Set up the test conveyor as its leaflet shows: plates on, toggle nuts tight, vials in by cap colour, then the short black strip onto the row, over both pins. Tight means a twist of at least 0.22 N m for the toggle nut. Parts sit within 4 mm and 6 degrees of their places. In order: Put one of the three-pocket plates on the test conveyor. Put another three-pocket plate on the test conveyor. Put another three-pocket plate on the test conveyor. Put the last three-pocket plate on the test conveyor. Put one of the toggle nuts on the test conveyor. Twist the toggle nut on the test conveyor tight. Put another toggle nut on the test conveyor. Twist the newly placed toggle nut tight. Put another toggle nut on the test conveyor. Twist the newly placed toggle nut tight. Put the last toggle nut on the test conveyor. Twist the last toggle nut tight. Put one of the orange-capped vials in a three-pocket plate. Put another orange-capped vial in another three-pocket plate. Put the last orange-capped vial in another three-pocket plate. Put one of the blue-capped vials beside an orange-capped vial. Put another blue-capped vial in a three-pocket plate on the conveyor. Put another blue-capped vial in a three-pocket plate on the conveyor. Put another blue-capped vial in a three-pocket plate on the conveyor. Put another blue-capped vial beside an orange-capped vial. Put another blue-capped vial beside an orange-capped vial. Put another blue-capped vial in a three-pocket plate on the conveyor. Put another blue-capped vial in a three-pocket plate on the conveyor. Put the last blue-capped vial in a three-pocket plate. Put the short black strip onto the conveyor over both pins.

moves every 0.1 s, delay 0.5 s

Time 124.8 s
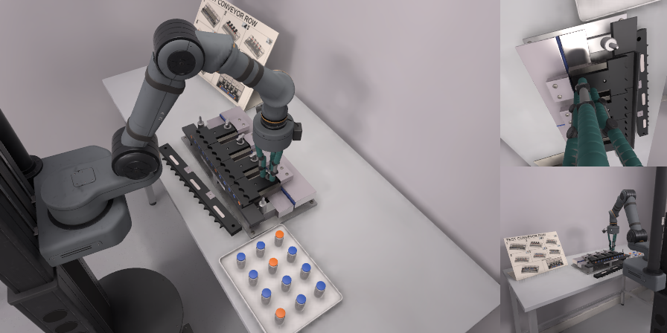C549 R516707423500600501436501423018e467603411

R500501500499553501500
R500501500499554501500
R500501500500552501500
R500501499500543501500
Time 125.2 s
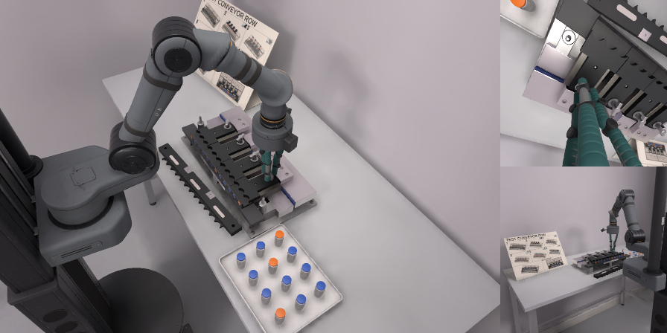C549 R515707423501600501400501492018e466603414

R500501499500532501500
R499501499500518501500
hold
R499501499500503502500
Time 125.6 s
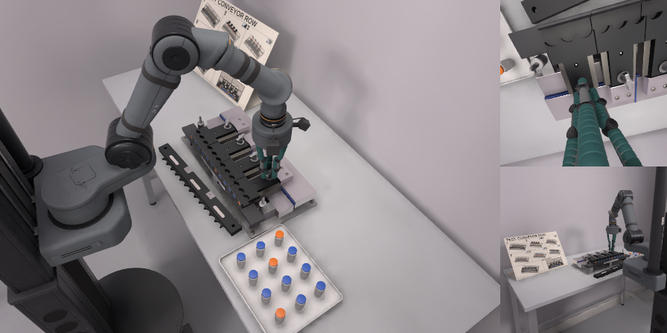C549 R516707424501600500424501565018e465604417

hold
hold
R499501499500502501516
hold
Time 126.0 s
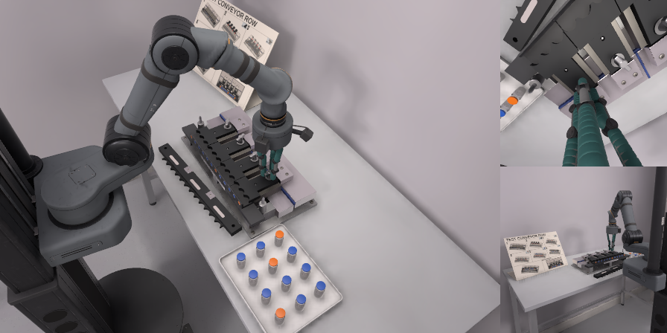C549 R516707424501600500445501583018e464604417

hold
hold
hold
hold
hold
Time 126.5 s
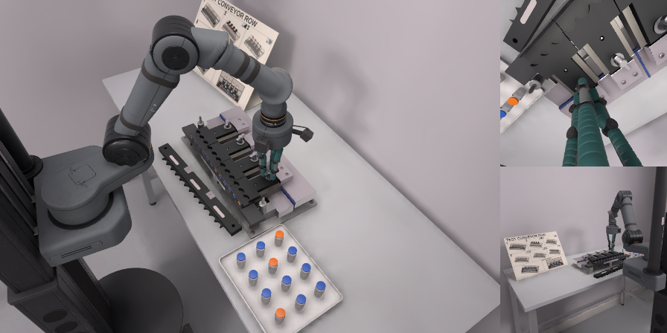C549 R516707424501600500446501584022e465604417

hold
hold
hold
hold
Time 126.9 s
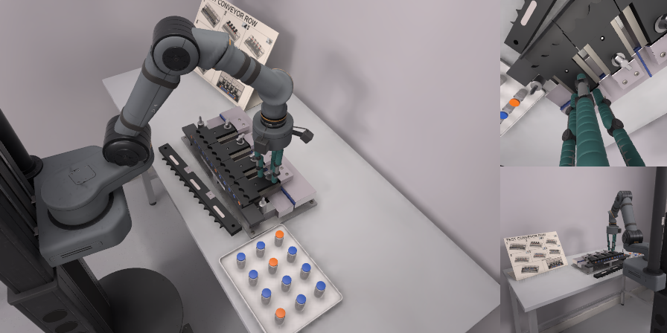C549 R516707424500600500447500585034e465605417

hold
R501485497500498500500
R502472490500495500503
R504475472500486500500
R506488454501476501500
R508500449501470501500
R508506453500468500500
R506510458499468500500
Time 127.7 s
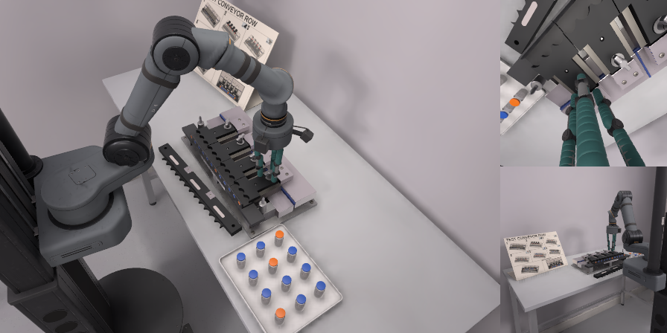C549 R516703423500600500445500583034e463603416

R505513458499468500500
R506519459500470500500
R505523461500472500500
R503525471500478500500
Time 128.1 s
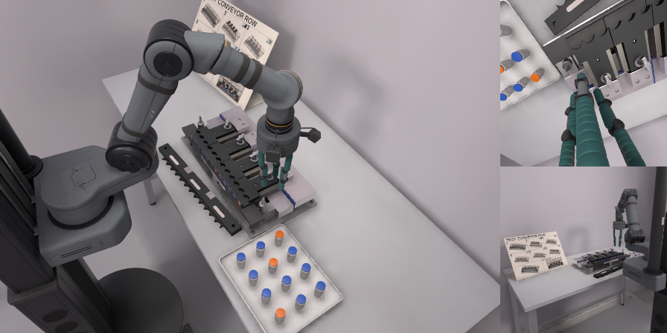C549 R519699405500600501419500559037e465602404

R502524483500485499500
R501515493500493499500
hold
hold
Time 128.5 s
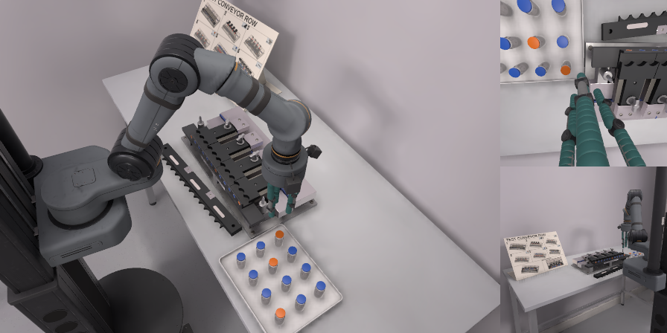C549 R521706387500600500401500517037e472604394

hold
R500508501
R500515502
R499514501
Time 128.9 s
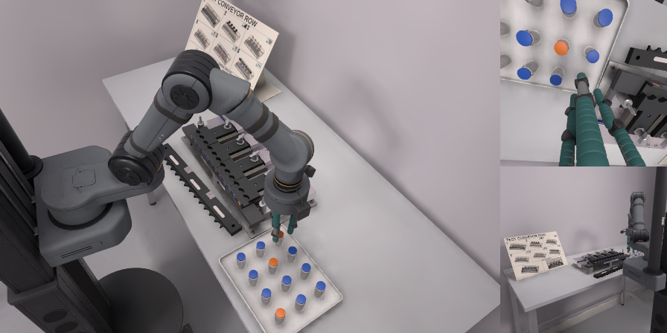C549 R522714381500600501400500498037e475606390

R500508500
R500504500
hold
hold
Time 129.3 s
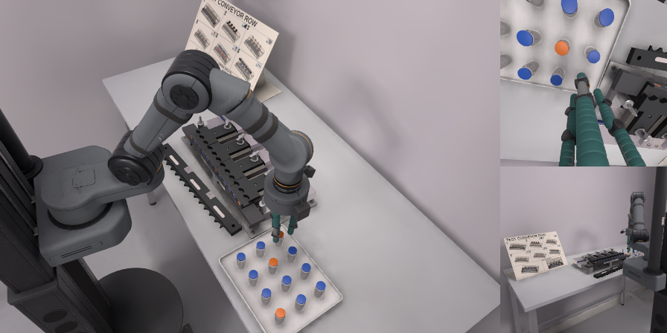C549 R522716381500600500400500498037e477607390

R500499500499500500480
hold
hold
hold
